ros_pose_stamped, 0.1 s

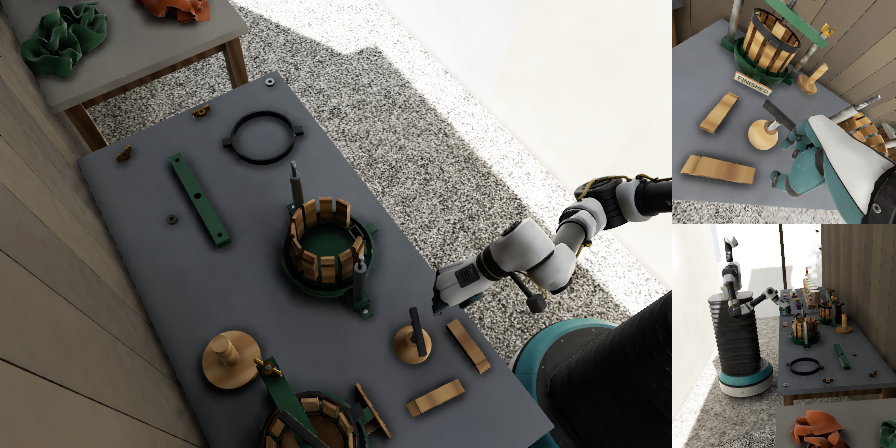R 463 -377 107, 1 2 -100, 96 -28 0, 22, tips 14 21 124, 15 73 125, 6 43 74, -9 40 66, -21 39 59. Base. Camera 842 -193 1104, -25 -41 -87, -85 53 -1
pose: {position: {x: 0.4626, y: -0.3766, z: 0.1070}, orientation: {x: -0.799, y: -0.601, z: -0.010, w: 0.005}}
gripper: {position: 0.0222}
thumb: {thumb_x: 0.0145, thumb_y: 0.0210, thumb_z: 0.1242}
index: {index_x: 0.0152, index_y: 0.0729, index_z: 0.1249}
middle: {middle_x: 0.0061, middle_y: 0.0434, middle_z: 0.0739}
ring: {ring_x: -0.0095, ring_y: 0.0400, ring_z: 0.0658}
little: {little_x: -0.0213, little_y: 0.0389, little_z: 0.0594}
base: {forward: 0.0000, left: 0.0000, turn_left: 0.000}

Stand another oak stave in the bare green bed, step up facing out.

pose: {position: {x: 0.4558, y: -0.3236, z: 0.0834}, orientation: {x: -0.755, y: -0.655, z: -0.003, w: -0.001}}
thumb: {thumb_x: 0.0146, thumb_y: 0.0208, thumb_z: 0.1242}
index: {index_x: 0.0151, index_y: 0.0726, index_z: 0.1249}
middle: {middle_x: 0.0061, middle_y: 0.0435, middle_z: 0.0742}
ring: {ring_x: -0.0095, ring_y: 0.0402, ring_z: 0.0659}
little: {little_x: -0.0208, little_y: 0.0389, little_z: 0.0589}
